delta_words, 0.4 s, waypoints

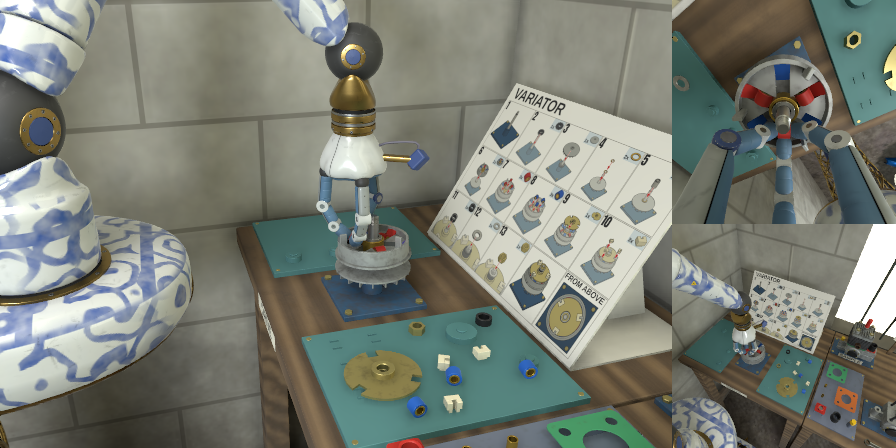R 23 365 815, 0 100 0, -68 0 -73, 10, tips 0 -15 146, 13 9 147, -7 4 145. Base. Camera 1265, 0 40 92, 100 0 0

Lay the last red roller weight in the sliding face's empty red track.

R right 1 down 2 tipaway 0 open 6t500498500i502501499m497502500 B500500500
